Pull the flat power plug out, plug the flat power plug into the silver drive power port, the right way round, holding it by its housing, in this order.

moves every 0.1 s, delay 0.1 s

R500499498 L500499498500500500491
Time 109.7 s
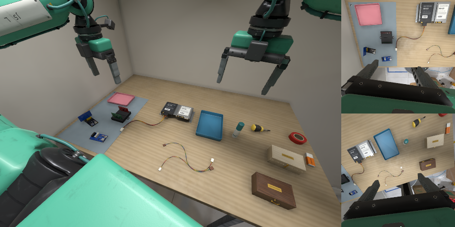C544 R549550328500600500585500448110e614508261 L441557354500600501586500448110e365526305

L506503500
L515510504500499500482
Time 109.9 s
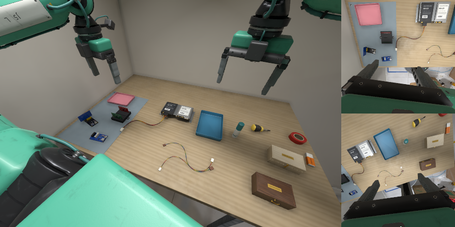C544 R549550328500600500585500448110e614508261 L440557354500600500586500448109e365526305

L525518508500498500500
L533525511500497500491
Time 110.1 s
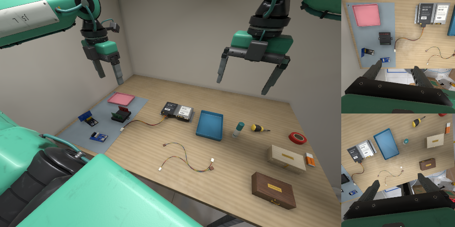C544 R549550328500600500585500448110e614508262 L445561356500600500586500449091e367523307

L538529512501497500500
L539529513501497500491
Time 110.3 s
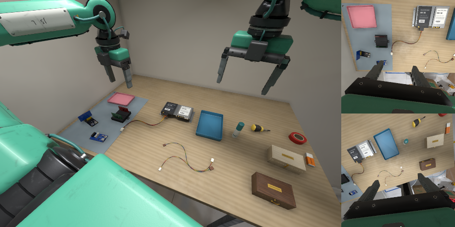C544 R549550328500600500585500448110e614508261 L453567359499600500587500451082e372518311

L539528513500496499500
L539529513500496499490
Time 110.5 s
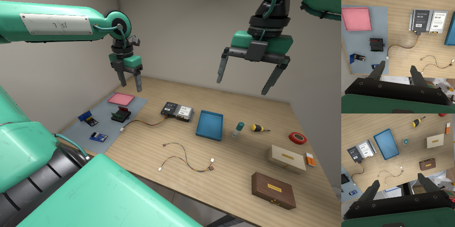C544 R549550328500600500585500448110e613508261 L461573362499600500588501453073e379512316

L539529513501497499500
L539529513501497499491
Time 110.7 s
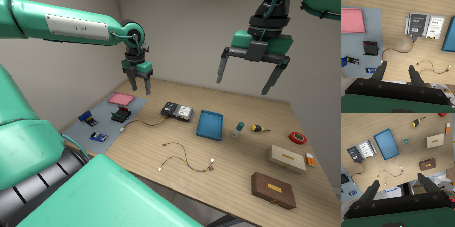C544 R549550328500600500585500448110e613508261 L470580365499600500590501456063e387507322

L538529513501497499500
L538530512501497499490
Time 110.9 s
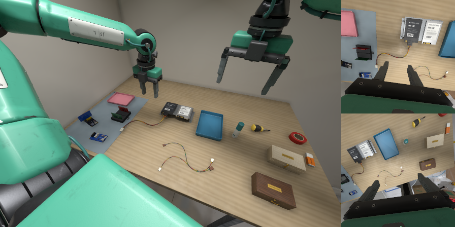C544 R549550328500600500585500448110e613508261 L478587369499600500591501458054e397504328

L534534511500497499500
L527539508500497499500e530517529
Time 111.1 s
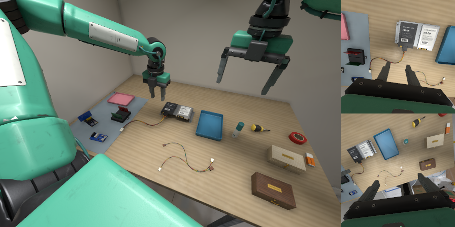C544 R549550328500600500585500448110e613508261 L484592371499600500591501459044e406503334

L517541505501497499500e520522525
L506541502501497499500
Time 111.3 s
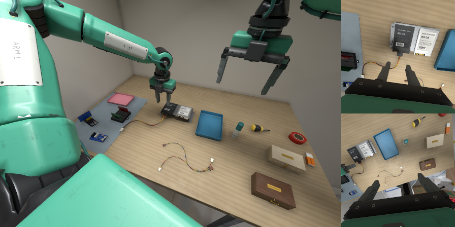C544 R549550328500600500585500448110e613508261 L490601373499600499592501461044e413506340

R500499498 L501534499501497499500
L501525498
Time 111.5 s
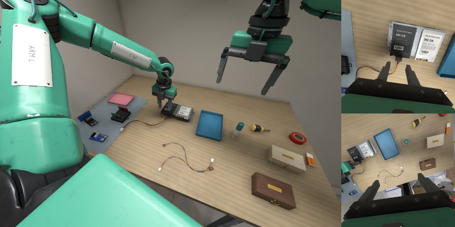C544 R549550328500600500585500448110e613508261 L492612374499600500593500464044e417510343

L501514498
L500505498500499500500
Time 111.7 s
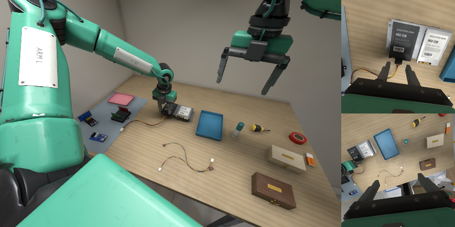C544 R549550328500600500585500448110e613508261 L492617374500600500594500465044e418512345

hold
L500499499500500500500
